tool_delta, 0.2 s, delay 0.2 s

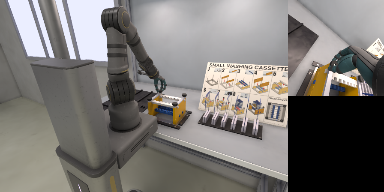R 68 377 943, -1 100 0, 78 1 62, 17, tips 15 25 106, 18 54 105, 2 55 103. Base. Camera 502, -3 40 92, 100 8 0

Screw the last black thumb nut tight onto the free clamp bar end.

R498502499499499604485t501531487i499483493m502484492 B500500500
